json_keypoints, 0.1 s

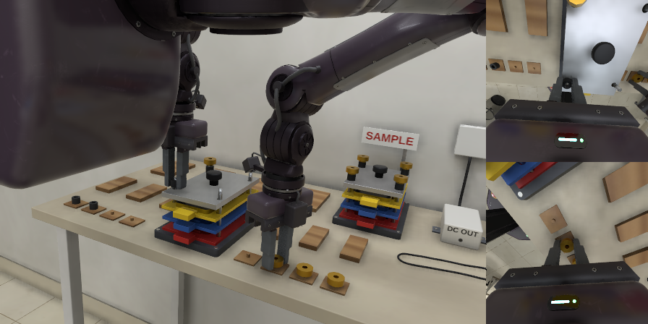R 354 -167 18, 0 0 -100, 92 -38 0, 25. L 366 54 109, 0 0 -100, 1 -100 0, 17. Base. Camera -201 -371 354, 86 43 -28, 46 -89 6
{"right": {"points": [353.5, -167.7, 137.9, 332.8, -158.7, 17.9, 374.6, -175.9, 17.9]}, "left": {"points": [365.8, 54.2, 228.5, 366.0, 35.7, 108.5, 365.8, 72.6, 108.5]}, "base": [0.0, 0.0, 0.000]}

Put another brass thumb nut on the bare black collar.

{"right": {"points": [353.4, -167.7, 137.8, 344.3, -163.5, 17.8, 362.8, -171.1, 17.8]}, "left": {"points": [366.2, 54.0, 228.0, 366.0, 29.1, 108.0, 366.3, 79.0, 108.0]}, "base": [0.2, 0.0, 0.000]}
